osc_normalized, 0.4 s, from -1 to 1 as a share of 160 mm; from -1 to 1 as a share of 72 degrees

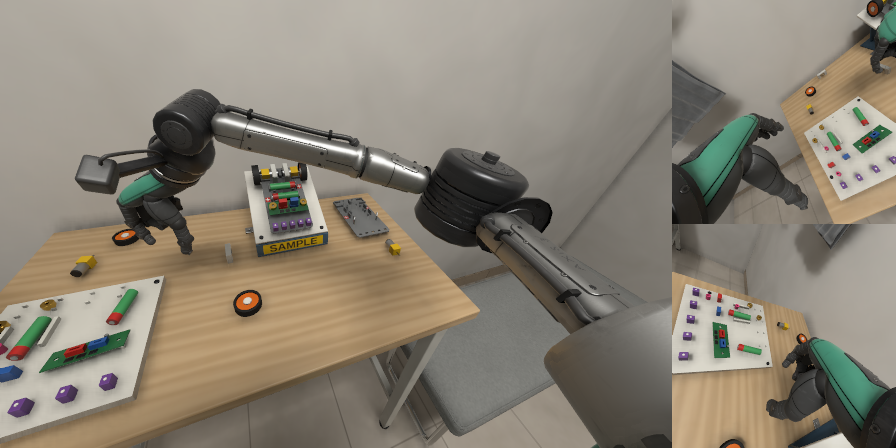R 537 110 999, 1 -1 -100, 58 82 0, 37, tips 16 10 125, 15 81 125, 6 44 74, -10 40 66, -22 39 60. L 445 397 1104, 0 0 -100, -100 0 0, 96, tips 15 12 123, 21 -106 124, 4 -106 125, -12 -107 122, -28 -104 102. Base. Head -20 26. Camera 165 -32 1266, 75 -31 -58, -34 -94 6

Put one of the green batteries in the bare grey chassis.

[-0.018, 0.310, -0.175, 0.000, -0.002, 0.154, 0.45, -0.001, 0.031, 0.000, 0.000, -0.038, 0.000, 0.000, 0.000, 0.000, 0.000, 0.000, 0.000, 0.000, 0.000, 0.000, 0.000, 0.000, 0.000, 0.000, 0.000, 0.000, -1.00, 0.000, 0.000, 0.000, 0.000, 0.000, 0.000, 0.000, 0.000, 0.000, 0.000, 0.000, 0.000, 0.000, 0.000, 0.000, 0.000, 0.000, 0.000, 0.000, 0.000]
